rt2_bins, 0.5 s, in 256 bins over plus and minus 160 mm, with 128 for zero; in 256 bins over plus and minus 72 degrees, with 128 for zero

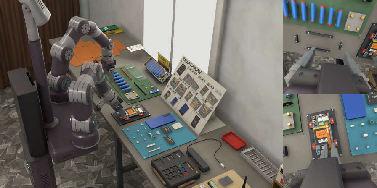R 373 76 49, 49 1 -87, 1 -100 0, 12. L 407 349 134, 0 0 -100, 0 -100 0, 94. Base. Camera -308 -1447 1354, 38 72 -58, 89 -46 0

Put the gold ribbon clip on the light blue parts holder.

0 122 83 133 129 136 82 254 128 128 128 128 128 128 0 128 128 128
